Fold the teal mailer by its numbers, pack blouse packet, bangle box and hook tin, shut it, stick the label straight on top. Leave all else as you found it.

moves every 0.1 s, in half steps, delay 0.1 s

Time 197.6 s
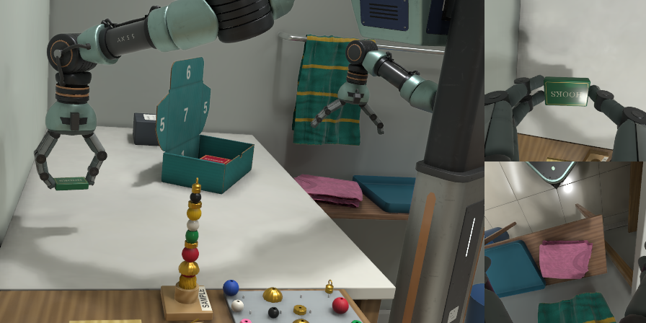C515 R586584689498600507400498500126t500401628i512599631m488598631e641548631 L428586528500600500592500539055t500538645i512466647m488466647e499498505

L575494589501524496500
L571496588501524496500
L570496585501524496500
L572496584501524498500
L573496585501524498500
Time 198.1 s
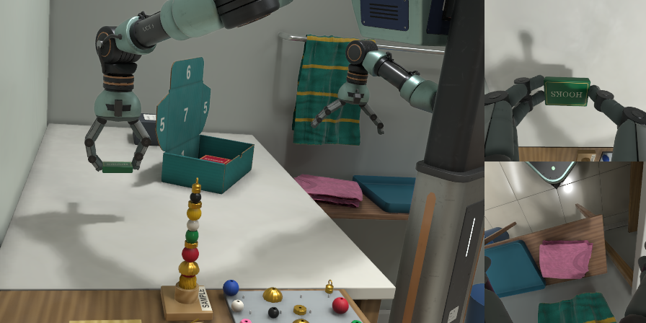C515 R586584690498600507400498500126t500401628i512599631m488598631e641548631 L448584553503600499599497517055t500538645i512466647m488466647e501498502

L572494587500524497500
L572496590500524497500
L571496588500524497500
L572496587500524497500
L572496587500524497500
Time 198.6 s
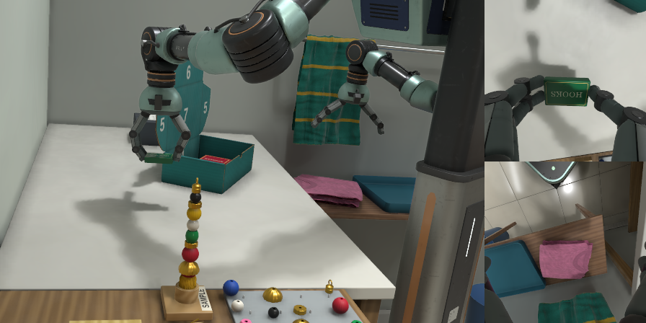C515 R586584690498600507400498500126t500401628i512599631m488598631e641548631 L465583573505600498600495497055t500538645i512466647m488466647e509519511

L569496587500522497500
L565496589500522497500
L557496596500520500500
L544498600503516502500
L529498606503510505500
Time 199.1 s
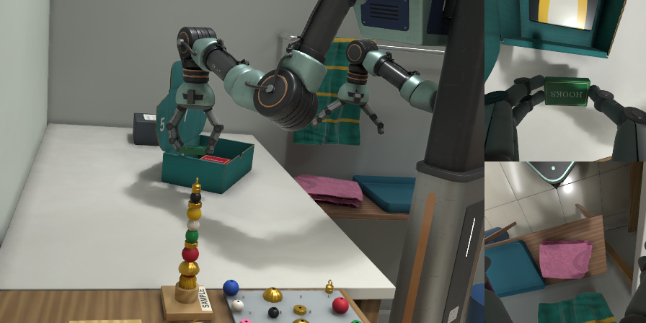C515 R586584690498600507400498500126t500401628i512599631m488598631e641548631 L481583597506600497597494477055t500538645i512466647m488466647e527543539

L515502604504508508500
L509516589504506508500
L507534566503504505500
L504554536
L500568510
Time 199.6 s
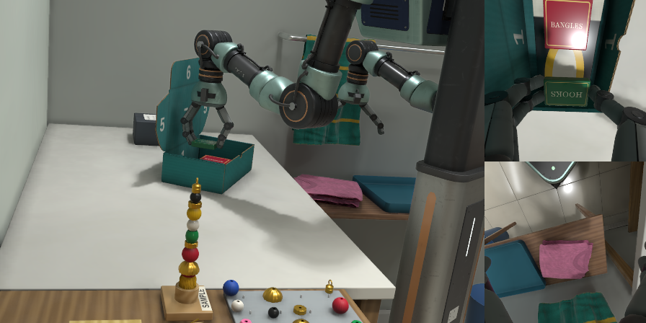C515 R586584690498600507400498500126t500401628i512599631m488598631e641548631 L486586622501600500595499469055t500538645i512466647m488466647e540548568

L501568496
L501556496
L501540498
L501526498
L501512498
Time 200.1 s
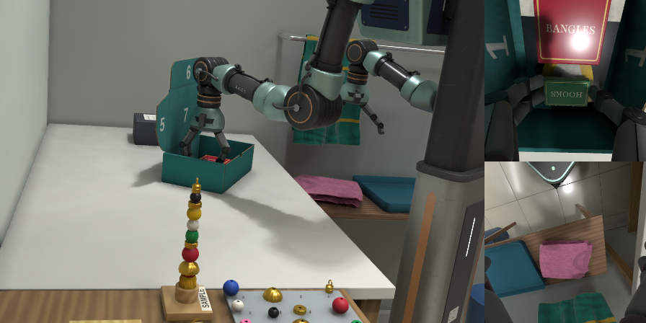C515 R586584690498600507400498500126t500401628i512599631m488598631e641548631 L486602623501600500595499469055t500538645i512466647m488466647e542548568

hold
hold
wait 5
L501500498t500494499i500505499m500505499
Lt500501500i500501500m500501500
Lt500501500i500498500m500499500
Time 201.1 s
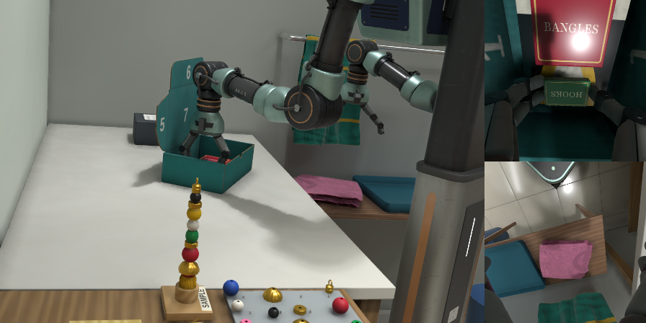C515 R586584690498600507400498500126t500401628i512599631m488598631e641548631 L486604623500600500595500469056t500538645i512466647m488466647e542548568

Lt500502500i500497500m500497500
Lt500503500i500496500m500496500
Lt500508500i500491500m500490500
Lt500505500
hold
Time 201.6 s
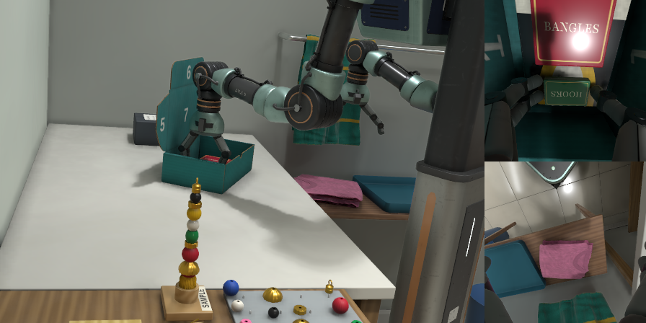C515 R586584690498600507400498500126t500401628i512599631m488598631e641548631 L486604623500600500595500469066t500544645i512461647m488461647e542548568

hold
hold
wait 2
L501490498
L501478498
L501456498
